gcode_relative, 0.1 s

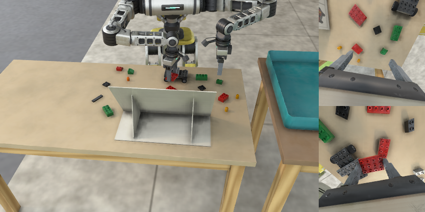R 356 -15 71, 0 0 -100, 89 -45 0, 63. L 405 218 152, -1 0 -100, -99 16 1, 106. Base. Camera 1615 -70 948, -76 -1 -65, 1 100 -3

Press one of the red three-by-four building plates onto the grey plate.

T1 G91 G1 X-18.3 Y18.2 Z-0.8 A-0.1 B0.0 C4.6 S52.3
T2 G91 G1 X0.2 Y0.3 Z0.3
